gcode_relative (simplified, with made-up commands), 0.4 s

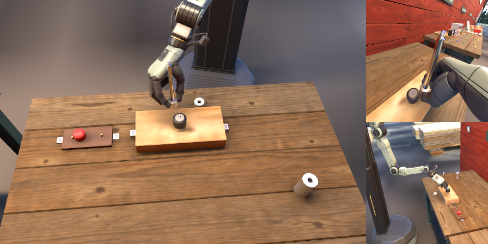R 686 -103 145, 37 28 -89, 60 -80 0, 21, tips 20 34 148, 31 74 150, 8 73 150, -14 52 67. Base. Camera 1264 31 905, -55 -9 -83, -17 98 1

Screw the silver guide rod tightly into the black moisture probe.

G91 G1 X1.5 Y5.2 Z1.7 A0.3 B-0.4 C1.4 S6.0
M100 (index) -0.8 -1.2 0.0
